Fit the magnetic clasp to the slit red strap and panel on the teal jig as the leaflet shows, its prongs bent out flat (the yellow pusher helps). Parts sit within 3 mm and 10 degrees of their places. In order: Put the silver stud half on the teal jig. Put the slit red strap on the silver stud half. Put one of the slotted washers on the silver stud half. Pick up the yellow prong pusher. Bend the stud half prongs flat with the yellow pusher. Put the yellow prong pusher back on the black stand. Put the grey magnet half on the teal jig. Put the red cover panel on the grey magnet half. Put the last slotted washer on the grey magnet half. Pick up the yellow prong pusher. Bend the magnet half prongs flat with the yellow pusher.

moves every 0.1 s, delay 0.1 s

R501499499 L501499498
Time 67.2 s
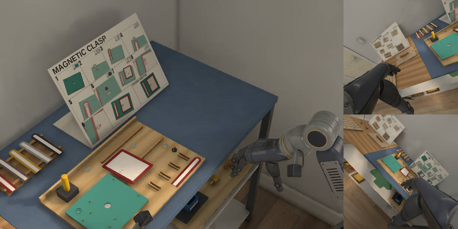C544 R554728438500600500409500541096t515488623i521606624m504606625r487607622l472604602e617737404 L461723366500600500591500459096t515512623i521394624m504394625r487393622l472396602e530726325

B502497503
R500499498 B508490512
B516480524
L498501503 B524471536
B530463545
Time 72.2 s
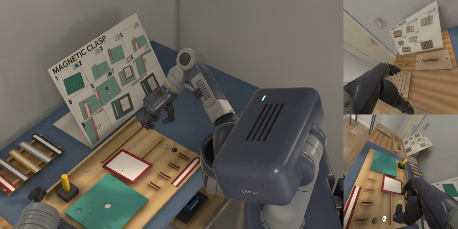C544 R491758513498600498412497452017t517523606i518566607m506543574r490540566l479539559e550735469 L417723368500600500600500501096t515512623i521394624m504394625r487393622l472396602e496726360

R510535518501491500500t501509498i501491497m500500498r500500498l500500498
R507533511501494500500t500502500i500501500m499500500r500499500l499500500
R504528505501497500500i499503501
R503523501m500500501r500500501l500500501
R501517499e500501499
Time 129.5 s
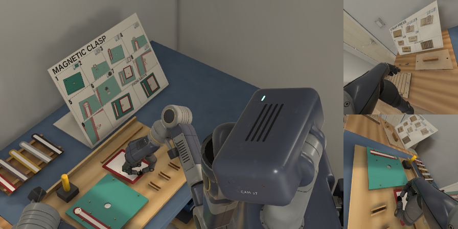C544 R472779479497600499402497481005t518532606i518559608m506543568r490541560l479541554e530763428 L417723368500600500600500501096t515512623i521394624m504394625r487393622l472396602e496726360

R464498455500504501500
R468499461500503500500t500502499
R474501468500502500500
R482505477500502501500
R489508485
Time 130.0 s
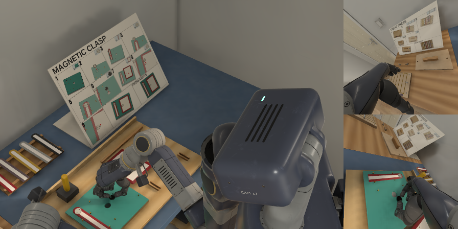C544 R456780460497600500401497487004t518533606i518560608m506543568r490541560l479541555e531764419 L417723368500600500600500501096t515512623i521394624m504394625r487393622l472396602e496726360

R495507492
R500505497
R501502499
hold
hold
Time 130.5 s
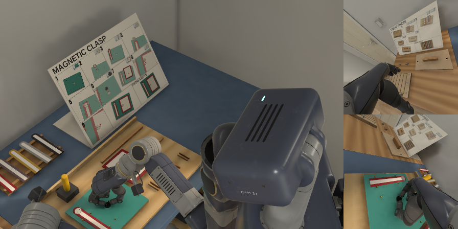C544 R454783458497600500401497487004t518533606i518560608m506543568r490541560l479541555e532764417 L417723368500600500600500501096t515512623i521394624m504394625r487393622l472396602e496726360

R501499500
hold
R501501500
R501502500
R501502499
R501502499
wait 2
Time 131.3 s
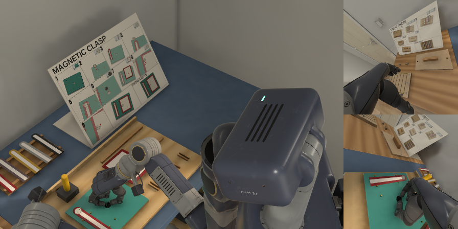C544 R454784458497600500401497487004t518533606i518560608m506543568r490541560l479541555e532764417 L417723368500600500600500501096t515512623i521394624m504394625r487393622l472396602e496726360

hold
Rt500501499i500498499
Rt500500501i500499500
Rt500498500i500502500
Rt500497500i500503500
Rt500495501i499506500m500500501r500500501
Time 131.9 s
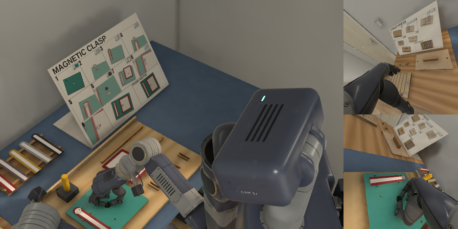C544 R454784458497600500401497487005t518532607i518560608m506543568r490541560l479541555e532764417 L417723368500600500600500501096t515512623i521394624m504394625r487393622l472396602e496726360

Rt500497500m500500503r500500502l500500502
Rm500500504
Rr500500502
Rm500500502r500500502l500500502
hold
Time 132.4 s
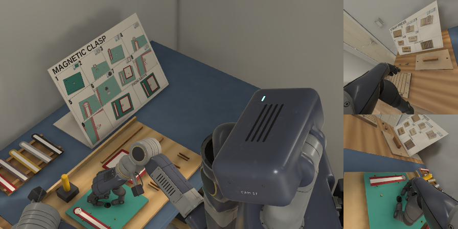C544 R454784458497600500401497487012t518528606i517566608m506543572r490541563l478540557e532764417 L417723368500600500600500501096t515512623i521394624m504394625r487393622l472396602e496726360

Rm500500501
Rr500499501l500499501
hold
R501496500r500499501
R501489501
R504484508499495500500m500500501r500500501l501500500
R509484521498487499500l501500501e490495534
R513489533497480498500i500500499
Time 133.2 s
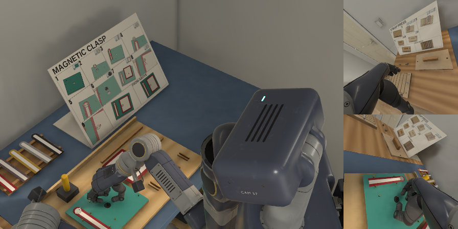C544 R455780460497600499401497484011t518528606i517566608m506543573r490540565l478539559e530764420 L417723368500600500600500501096t515512623i521394624m504394625r487393622l472396602e496726360

R516494541497475498500
R517496542496472498500
R517496540497473497500
R515496536498476497500m500500501
R514497532498479498500
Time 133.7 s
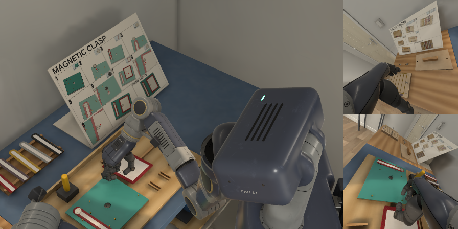C544 R463777481503600493419498442012t518528606i517566607m506543574r490541566l479539560e523755447 L417723368500600500600500501096t515512623i521394624m504394625r487393622l472396602e496726360

R512498526499484498500
R509499520500489498500
R506500513500493499500
R503500507500496500500
R502500502
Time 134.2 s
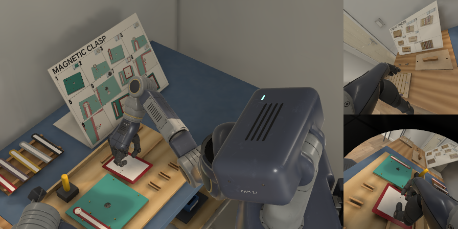C544 R468777495508599492438499422011t518528606i517566607m506543574r490541566l479539560e520743462 L417723368500600500600500501096t515512623i521394624m504394625r487393622l472396602e496726360

R501499500
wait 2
Rt500499501i500501502
Rt500493509i499509511m499499510r499500503l500499501
Rt500482516i498523517m498512532r499501525l501497513
Rt499469516i502532514m498542547r497526551l499509538
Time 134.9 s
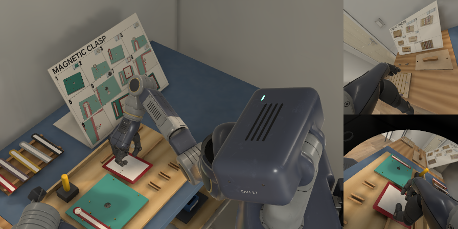C544 R468777496508599492439499421018t518524612i517572615m506542580r490540568l479539560e519743463 L417723368500600500600500501096t515512623i521394624m504394625r487393622l472396602e496726360

Rt498469509i503526506m498556540r495552552l494540547
Rt499477501i504514500m499546519r498564530l492567528
Rt498489498i503506499m500525502l491556506
Ri502504499m500513499l498530493
Rr501507498l500509496
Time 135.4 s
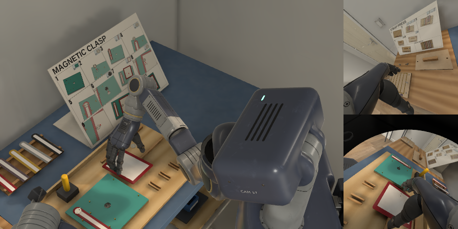C544 R468777496508599492439499421096t516489623i520604625m504600625r487603623l471600605e519743463 L417723368500600500600500501096t515512623i521394624m504394625r487393622l472396602e496726360

Rr500503499
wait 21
Rl500501499
hold
hold
hold
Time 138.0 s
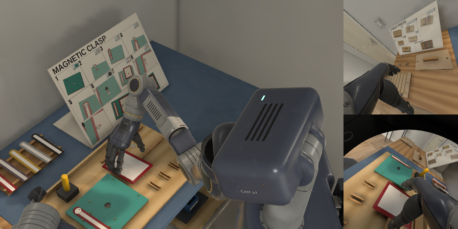C544 R468777496508599492439499421096t515488623i521606624m504606625r487607621l472601604e519743463 L417723368500600500600500501096t515512623i521394624m504394625r487393622l472396602e496726360

hold
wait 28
R501505499
R501510499500499499500
R501510499
R501506499
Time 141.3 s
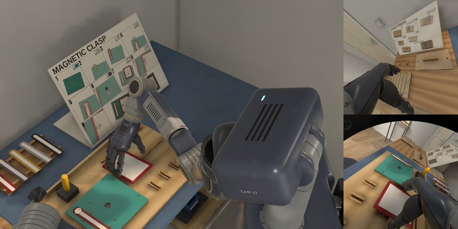C544 R469779496509599492439499421096t515488623i521606624m504606625r487607621l472602604e519743462 L417723368500600500600500501096t515512623i521394624m504394625r487393622l472396602e496726360

hold
R502500500
R503499502
R503499502
R503499502
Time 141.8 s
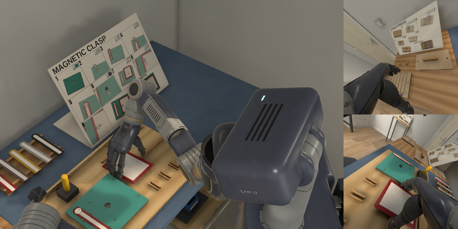C544 R469781496509599492439499420096t515488623i521606624m504606625r487607621l472602603e519743462 L417723368500600500600500501096t515512623i521394624m504394625r487393622l472396602e496726360

R503499502
hold
hold
hold
R501499499
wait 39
R502498496500499501500
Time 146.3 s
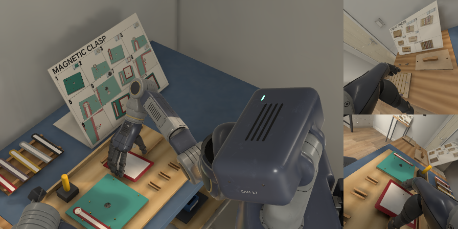C544 R470781497509599492439499420096t515488623i521606624m504606625r487607621l472603603e520742463 L417723368500600500600500501096t515512623i521394624m504394625r487393622l472396602e496726360

R504498492500498501500
R505500492
R504501494
R503502496
R502504498
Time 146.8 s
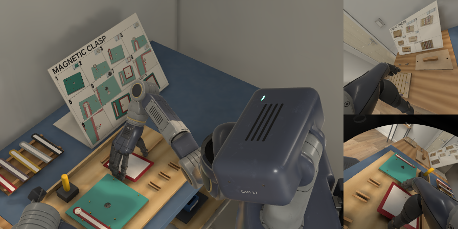C544 R471782494509599492441499419096t515488623i521606624m504606625r487607621l472603603e521744461 L417723368500600500600500501096t515512623i521394624m504394625r487393622l472396602e496726360

R501503499
R501502499
hold
Rt500510501i500491501m500491500r500491500l500496502
Rm500488500r500488500
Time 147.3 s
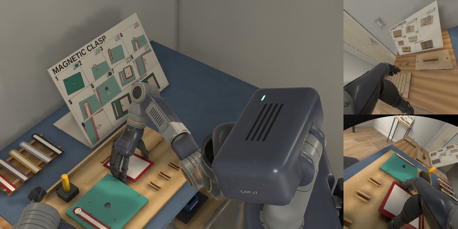C544 R471783494509599492441499419096t515488623i521606624m504606625r487607621l472603603e521745460 L417723368500600500600500501096t515512623i521394624m504394625r487393622l472396602e496726360

Rt500509501i500492501r500494500l500496502
Rt499507502i500497501m500503500l500499501
Rt498509502i500496502r500498501
hold
Rm501500501r501498501
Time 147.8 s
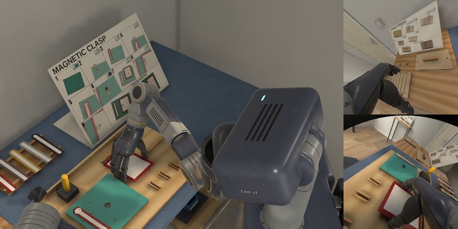C544 R471783494509599492441499419095t515492624i521602625m504603625r487601621l472597606e521745461 L417723368500600500600500501096t515512623i521394624m504394625r487393622l472396602e496726360

hold
hold
R501499499m500499500r500499500
R501497499
R501494499
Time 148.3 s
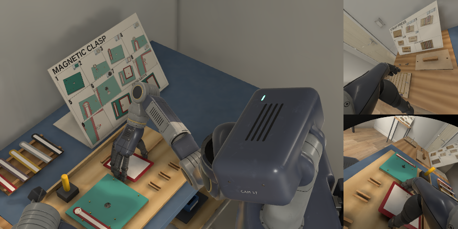C544 R471783494509599492441499419095t515492624i521602625m504603626r488602621l472597606e521745461 L417723368500600500600500501096t515512623i521394624m504394625r487393622l472396602e496726360

R501491499501499500500
hold
R501497499
hold
hold
R500493498t501508502r500497501e503497504
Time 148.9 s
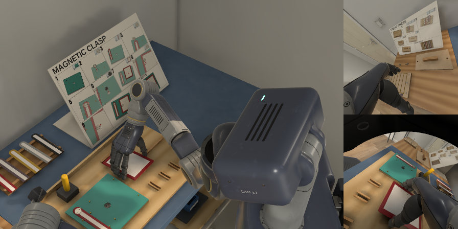C544 R471781494509599493441499419095t515493624i521602625m504603625r488602621l472597606e521745461 L417723368500600500600500501096t515512623i521394624m504394625r487393622l472396602e496726360

R500487496e505497504
R499486486e508503499
R496488474501501502500e512509492
R493492463502501503500r500499500e517513486
R491496456502501503500e520514484
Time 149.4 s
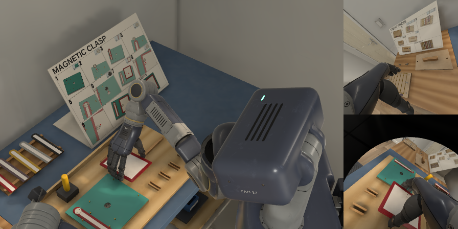C544 R470775487507600494441500419095t516492624i521602625m504603625r487602622l472597606e525746460 L417723368500600500600500501096t515512623i521394624m504394625r487393622l472396602e496726360

R491498453502500503500e519513485
R492499456502500503500e512513482
R493501463501501503500e505513480
R494503470
R497506479500500501500
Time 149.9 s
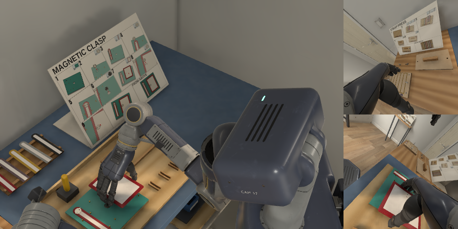C544 R464775463502600498440500420095t516492624i521602625m504603625r487602621l472597606e533755448 L417723368500600500600500501096t515512623i521394624m504394625r487393622l472396602e496726360

R499507487
R500506494500500501500
R500504498
R501502499
hold
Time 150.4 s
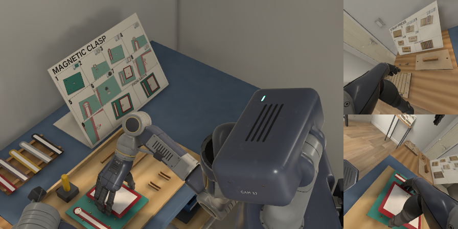C544 R464778459501600498440499420095t516492624i521602625m504603625r487602621l472597606e533757445 L417723368500600500600500501096t515512623i521394624m504394625r487393622l472396602e496726360

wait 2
R501500500
R500501500500499500500
R500501499
R501501499
R501502499
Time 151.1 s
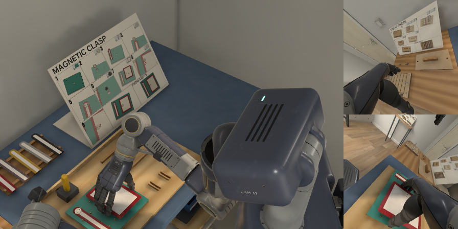C544 R463779459501600498441499419095t516492624i521602625m504603625r487602621l472597606e533757445 L417723368500600500600500501096t515512623i521394624m504394625r487393622l472396602e496726360

Rt499507501r500498501
R501500499
hold
hold
Rt500504501i500497501r500499500
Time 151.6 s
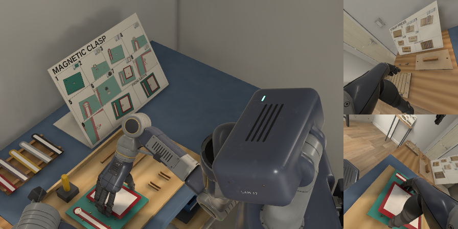C544 R463780459501600498441499419095t515492624i521602625m504603625r487602622l472597606e533757444 L417723368500600500600500501096t515512623i521394624m504394625r487393622l472396602e496726360

Rt501500500i500501500m500499500r500500499
Rt500498500i500502500m500502500r500502500l500501499
Rt500497500i500503499m500503500l500502499
Rt500497499i500503499r500503501l500504498
Rt500497499i500503499m500502500r500502500
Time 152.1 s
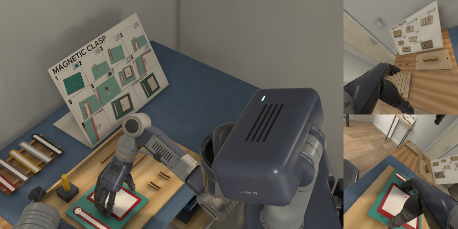C544 R463780459501600498441499419096t515489623i521604625m504605625r487604622l472599605e533757444 L417723368500600500600500501096t515512623i521394624m504394625r487393622l472396602e496726360

hold
Rm500501500
Rm500501500
hold
Rm500501500
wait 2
R501494499
R501489499
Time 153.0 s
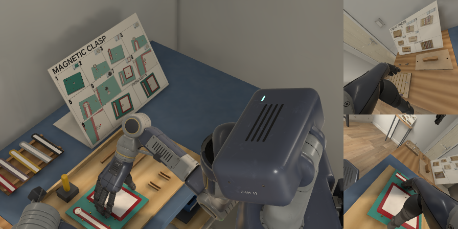C544 R463780459501600498441499419096t515487623i521607624m504606625r487606622l472601604e533757444 L417723368500600500600500501096t515512623i521394624m504394625r487393622l472396602e496726360

R501490499i500499500l500502499
R501493499r500501500l500503498
hold
R501498499t500501500
hold
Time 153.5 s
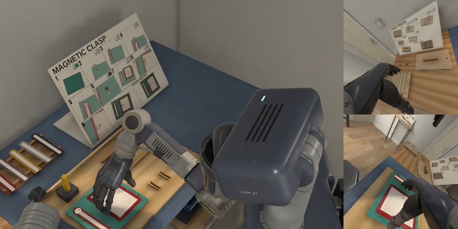C544 R463776459501600498441499419096t515487623i521606624m504607625r487607622l472603602e533756446 L417723368500600500600500501096t515512623i521394624m504394625r487393622l472396602e496726360

Rl500499501
hold
Rl500499501
Ri499500500m500489500r500496501l500501500
Ri497500500m500461491r500476499l501489505
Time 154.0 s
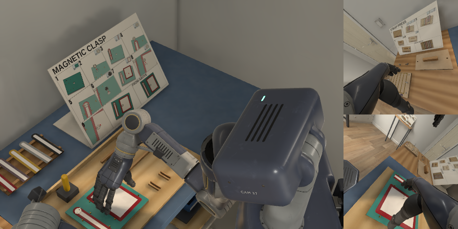C544 R464776459501600498441499419096t515488623i521606624m504606625r487607622l472603603e533756446 L417723368500600500600500501096t515512623i521394624m504394625r487393622l472396602e496726360

Ri495499500m501442468r502442480l504459503
Ri495499500m502451452r503440455l507439480
Rm502475460r502461448l505450454
Rm501494479r501489463l503478457
Rm501499493r501499486l500498477
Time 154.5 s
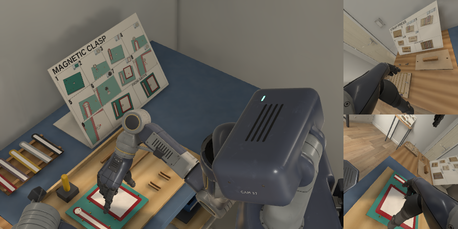C544 R464776459501600498441499419072t515488623i515606624m506544578r490540575l479538575e533756446 L417723368500600500600500501096t515512623i521394624m504394625r487393622l472396602e496726360

Rr500500495l500500494
Rl501500498
Rt500506502i500494502l500500496
R501498503t500515501i500484500
R501497507501501500500t500517498i500483498l500500498
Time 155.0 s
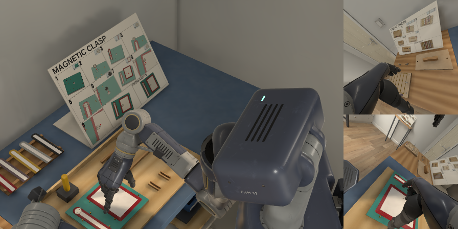C544 R464776460501600498441499419067t515491624i515602625m506543574r490540566l479539561e533756446 L417723368500600500600500501096t515512623i521394624m504394625r487393622l472396602e496726360

R502498514501503500500i500488494
R503500522500504500500t500509491i501488483
R504501530500505500500t500511485i501489486
R504502535500507501500i501490489
R505502540501509501500t501511490i501490497
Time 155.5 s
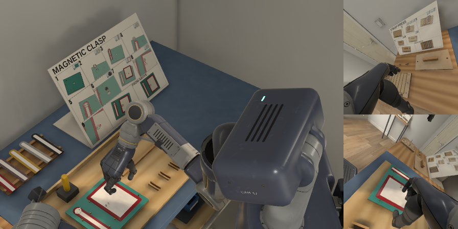C544 R464776472501600498435499424032t516513613i516577609m506543574r490540566l479539560e533754450 L417723368500600500600500501096t515512623i521394624m504394625r487393622l472396602e496726360

R505503544501510500500t502510496i501494499e502486519
R505503546501510500500t501506499i501495500
R505503546501511500500i500498500
R505503544501510500500
R504502542501509501500i500499500
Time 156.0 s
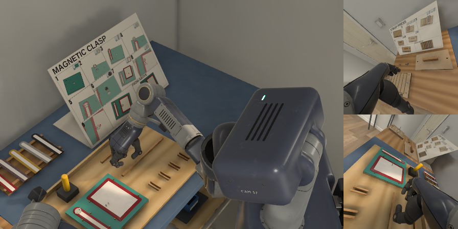C544 R466778497501600498422500438018t517523607i517569607m506543574r490540566l479539560e532746460 L417723368500600500600500501096t515512623i521394624m504394625r487393622l472396602e496726360

R504502537501508501500
R504502532501507500500t500502499i500497499m500500498r500500498l500501498
R503502527502506500500t500500499i500499500m500501500r500500501l501500500
R503501522502504500500t500503499i500497499m500500499r500500499l500500499
R503501515501503500500t501502501i500501501m500500501r500500501l500500501
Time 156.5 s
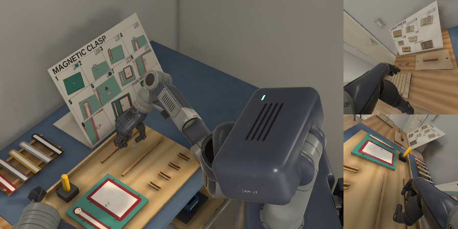C544 R468780516500600499414500449016t517524606i517567607m506544574r490540565l479539559e529738469 L417723368500600500600500501096t515512623i521394624m504394625r487393622l472396602e496726360

R502501510
R501501506
R501501502
R501500500
hold
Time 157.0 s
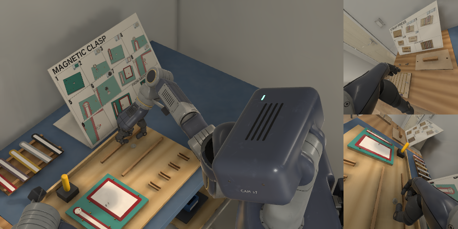C544 R468781520500600500413500450015t518526607i517568608m506543574r490540566l478539560e527734471 L417723368500600500600500501096t515512623i521394624m504394625r487393622l472396602e496726360

hold
R500505499
R500512499
R501515498
R501513498
R501509499
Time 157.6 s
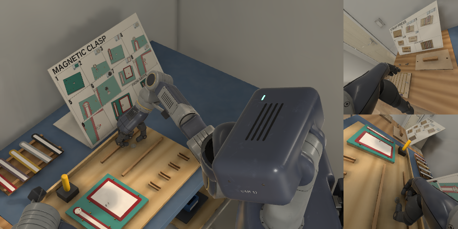C544 R468786520500600500413500450015t518526607i517568608m506543574r490540566l478539560e527735471 L417723368500600500600500501096t515512623i521394624m504394625r487393622l472396602e496726360

R501505499
Rt499500499
hold
hold
Rt500504500i500497501
